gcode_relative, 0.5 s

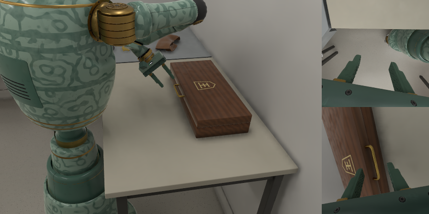R 377 -203 922, 27 -59 -77, -55 56 -62, 49. L 334 228 1002, 1 0 -100, -85 -53 -1, 60. Base. Camera -564 -796 1537, 69 45 -56, 56 -83 1

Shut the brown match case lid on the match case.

T1 G91 G1 X-22.9 Y10.0 Z24.2 A12.5 B8.2 C2.5 S76.8
